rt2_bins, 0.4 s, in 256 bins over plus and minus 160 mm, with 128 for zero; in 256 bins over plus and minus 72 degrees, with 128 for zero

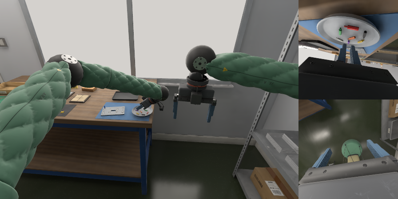R 640 -51 230, 0 0 -100, 0 -100 0, 110. L 977 242 35, 22 71 -67, -95 30 1, 13. Camera 157 15 552, 86 17 -47, 19 -98 0

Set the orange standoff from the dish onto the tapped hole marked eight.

0 127 128 129 128 128 128 0 119 112 126 124 128 70 224
